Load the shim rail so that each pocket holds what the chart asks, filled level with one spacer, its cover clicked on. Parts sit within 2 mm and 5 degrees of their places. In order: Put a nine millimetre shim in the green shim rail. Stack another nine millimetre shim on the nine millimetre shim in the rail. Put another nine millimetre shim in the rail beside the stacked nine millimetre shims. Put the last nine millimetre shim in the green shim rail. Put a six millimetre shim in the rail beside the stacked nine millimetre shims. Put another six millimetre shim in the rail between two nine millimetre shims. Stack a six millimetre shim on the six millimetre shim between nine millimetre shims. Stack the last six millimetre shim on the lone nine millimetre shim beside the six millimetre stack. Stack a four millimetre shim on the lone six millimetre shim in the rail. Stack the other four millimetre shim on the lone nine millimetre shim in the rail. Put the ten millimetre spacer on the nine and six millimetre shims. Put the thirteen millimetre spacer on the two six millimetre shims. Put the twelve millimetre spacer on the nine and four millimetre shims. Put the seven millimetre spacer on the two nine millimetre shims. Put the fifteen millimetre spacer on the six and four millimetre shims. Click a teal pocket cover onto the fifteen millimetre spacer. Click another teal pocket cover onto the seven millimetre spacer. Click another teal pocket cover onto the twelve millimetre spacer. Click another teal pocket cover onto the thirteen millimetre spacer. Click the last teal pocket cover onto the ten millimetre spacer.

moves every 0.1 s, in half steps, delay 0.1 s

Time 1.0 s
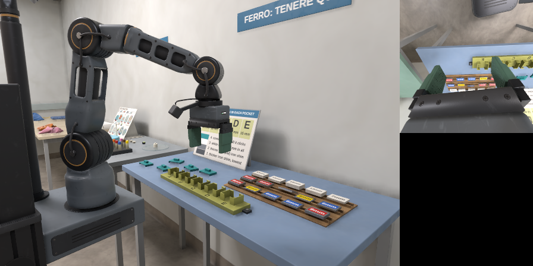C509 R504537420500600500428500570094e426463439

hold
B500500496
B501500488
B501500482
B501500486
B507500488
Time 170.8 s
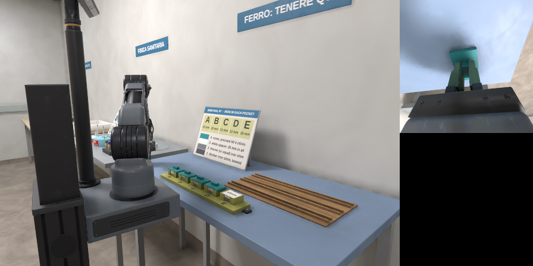C509 R426594590500600500420500440013e435494522

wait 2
R500484500
R503464497
R511436486
R523420472
R540430452
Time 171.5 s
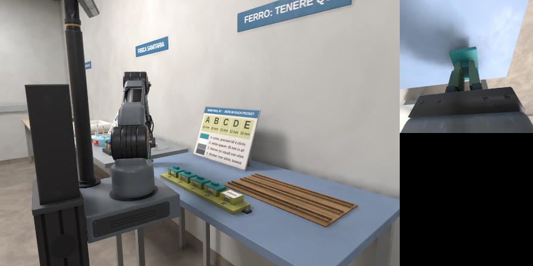C509 R428584588500600500420500440013e437487516

R555454430500500500500
R564478418
R567490413500500502500
R568498411
R570500411500500500500
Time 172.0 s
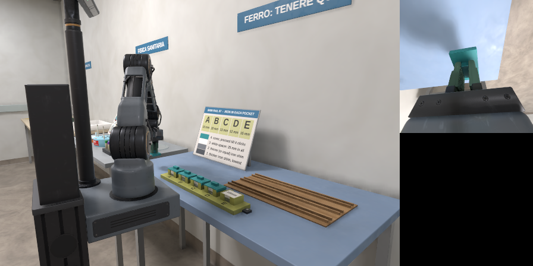C509 R443576568499600501420500440013e444473500

R569500413
R569500413500500500500
R567500413502500500500
R567498413
R569498413
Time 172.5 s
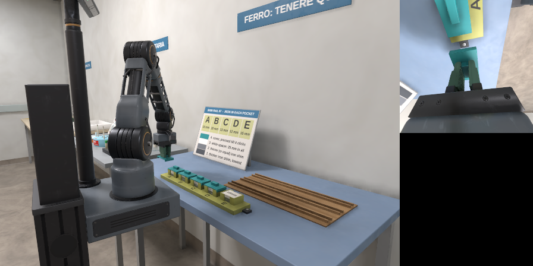C509 R461576545498600503420500440013e449466484

R569500413500498500500
R569500413
R570500411500500500500
R569500413
R569500413500500500500
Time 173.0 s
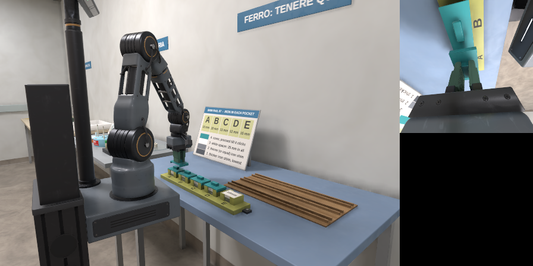C509 R479576522497600504421500439013e451463471

R569500413
R570500411500500500500
R570500411500500500500
R571500412
R571500412500500500500
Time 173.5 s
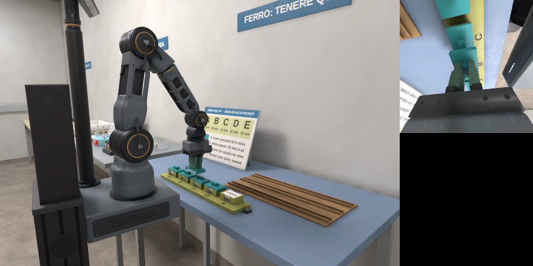C509 R497576499496600506421500439013e453463465

R570500411
R570500411
R569502413498498500500
R569504415
R563508422500500500500
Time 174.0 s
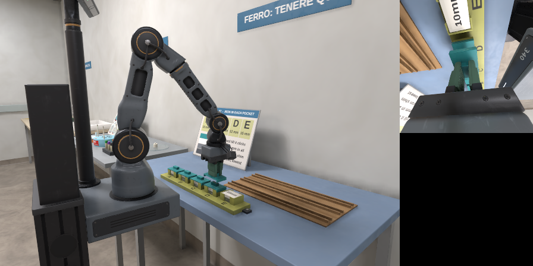C509 R515576476495600506421500439013e463464462

R552516436
R538522451
R523522472
R513518487
R505512497
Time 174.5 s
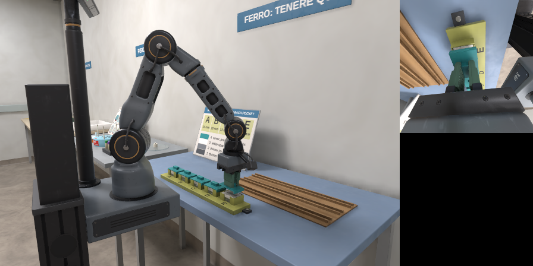C509 R525580463495600507421500439013e472468459

hold
R500500500
hold
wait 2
R500504500
R500506502
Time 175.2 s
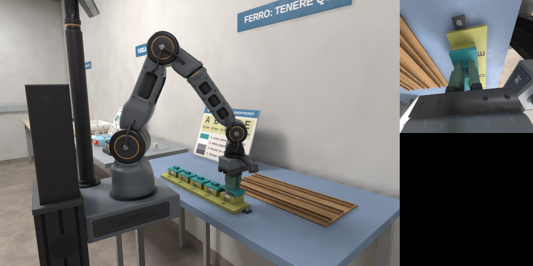C509 R526581463496600506421500439013e473468459

R500510502
R500510500
R500508502
R497506505498500500500
R497506505495500497500
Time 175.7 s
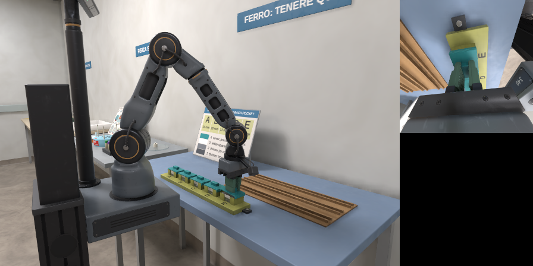C509 R526584463496600506421500439013e475469460

R498506502491500494500
R500508502493500494500
R500510500495500497500
R500516500
R500522500
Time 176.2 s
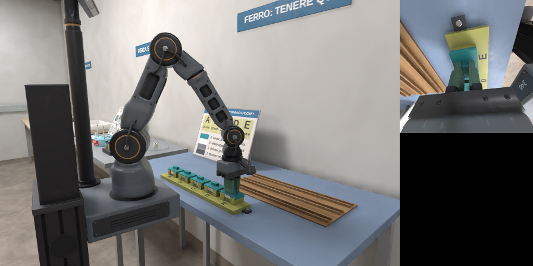C509 R525585464500600500421500439013e475468461

R500522500500500500500
hold
hold
R500512500
R500504500
R500500500
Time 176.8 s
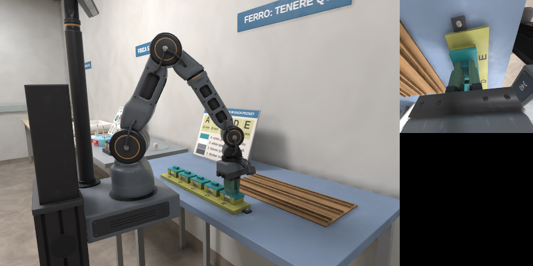C509 R525586464500600500421500439013e474469461

R500496500
hold
hold
R502496500500500500511
hold
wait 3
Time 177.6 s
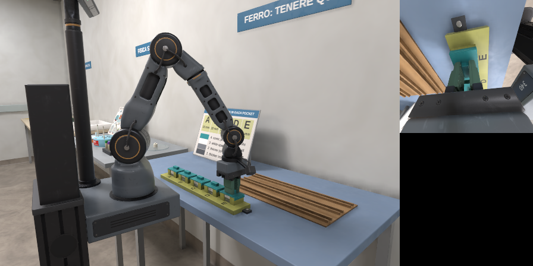C509 R526585464500600500421500439024e474468461

R498500500
R498498500
R500482500
R500462500500500500526
R500432500
R500412500
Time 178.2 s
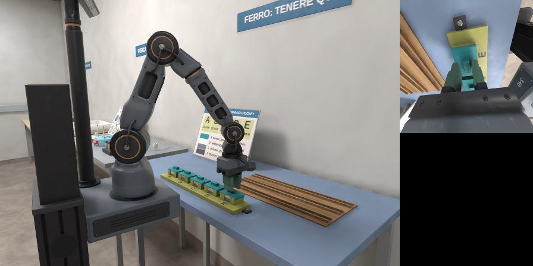C509 R525579464500600500421500439024e467466460

R500414500
R500430500
R500452500
R502472500
R502488500
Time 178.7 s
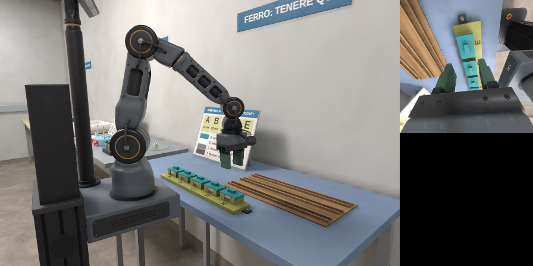C509 R525561464500600500421500439050e456463460

hold
hold
hold
hold
hold
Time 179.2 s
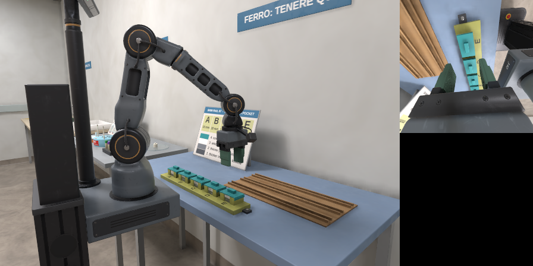C509 R526560464500600500421500439050e456463460

hold
hold
hold
hold
hold
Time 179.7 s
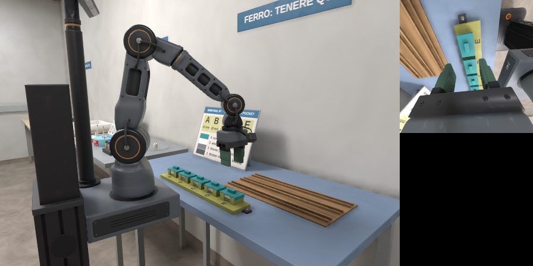C509 R526560464500600500421500439050e456463460

done
